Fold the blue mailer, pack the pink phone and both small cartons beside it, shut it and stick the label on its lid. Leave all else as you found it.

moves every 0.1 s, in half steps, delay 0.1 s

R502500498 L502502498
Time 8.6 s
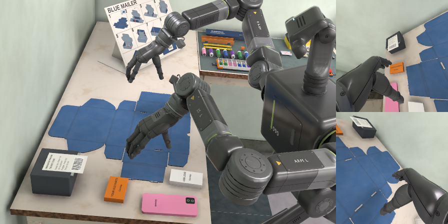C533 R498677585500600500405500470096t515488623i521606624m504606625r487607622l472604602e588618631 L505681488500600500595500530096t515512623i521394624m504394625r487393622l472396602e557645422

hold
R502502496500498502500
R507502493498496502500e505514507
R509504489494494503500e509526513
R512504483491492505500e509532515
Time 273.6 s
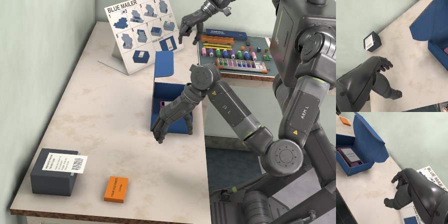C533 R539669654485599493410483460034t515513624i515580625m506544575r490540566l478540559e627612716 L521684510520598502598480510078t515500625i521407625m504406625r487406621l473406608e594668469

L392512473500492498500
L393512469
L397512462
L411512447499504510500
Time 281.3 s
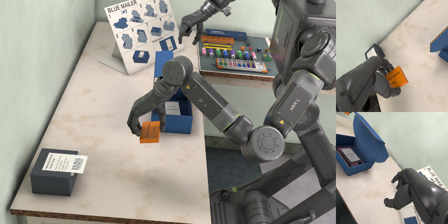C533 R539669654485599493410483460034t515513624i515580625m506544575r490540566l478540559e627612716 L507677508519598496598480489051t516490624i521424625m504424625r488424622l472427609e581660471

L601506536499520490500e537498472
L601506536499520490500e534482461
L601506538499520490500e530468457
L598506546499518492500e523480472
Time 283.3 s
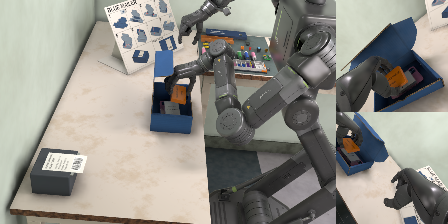C533 R539669654485599493410483460034t515513624i515580625m506544575r490540566l478540559e627612716 L528689584485599500599515499052t515491625i521424625m504424625r488424622l472427609e570674510

L488554497500500480500
L496542498
L498532498
L498520496
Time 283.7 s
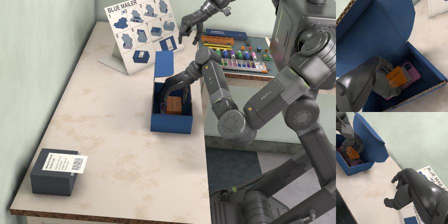C533 R539669654485599493410483460034t515513624i515580625m506544575r490540566l478540559e627611716 L525701584500600500600500499052t515491625i521424625m504424625r488424622l472427609e572675510

hold
Lt501488499i499505499r500502499
hold
L500502498
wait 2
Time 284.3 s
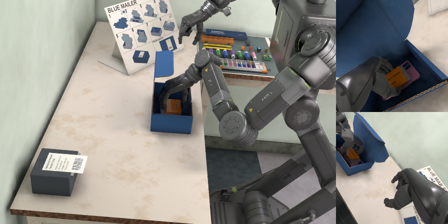C533 R539669654485599493410483460034t515513624i515580625m506544575r490540566l478540559e627611716 L525702584500600500600500499051t515490624i521424625m504424625r488425621l472427609e572675510

hold
Lt500490499r500501500
Lt500496500i500502500m500501500
Lt500501500i500499500m500499500r500499500
Lt500501500l500499500
Lt500501500i500498500m500498500r500498500l500497500
Lt500502500i500498500m500497500r500497500l500496500
Lt500504500i500495500m500495500r500495500l500494500
Lt500506500i500490500m500489500r500489500l500486500
Lt500503500m500491500r500490500l501488500
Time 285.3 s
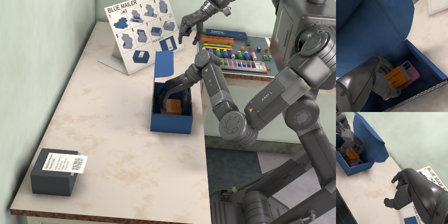C533 R539669654485599493410483460034t515513624i515580625m506544575r490540566l478540559e627611716 L525702584499600500600501499059t515494624i521420625m504420626r488421621l472423609e572676510

Lt500499500
Lt500498500l500497499
hold
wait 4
L506478499501500510500
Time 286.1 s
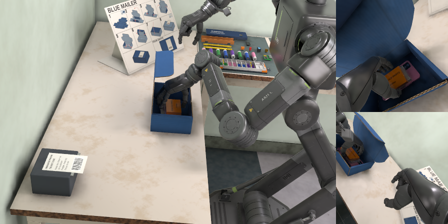C533 R539669654485599493410483460034t515513624i515580625m506544575r490540566l478540559e627611716 L525702584499600500600501499069t515495624i521412625m504411625r488411621l473410609e572676510

L516450498500500520500
L526426497501500530500
L529418493501500534500
L523432474499504526500e491486471
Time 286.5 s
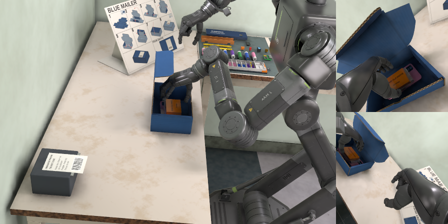C533 R539669654485599493410483460034t515513624i515580625m506544575r490540566l478540559e627611716 L528693583486599500599514499069t515495624i521412625m504411625r488411621l473410609e572675509

L513452449500510516500e496480439
L502478418499516506500e514476399
L494494397498518498500e531468370
L495502389498518496500e546458364
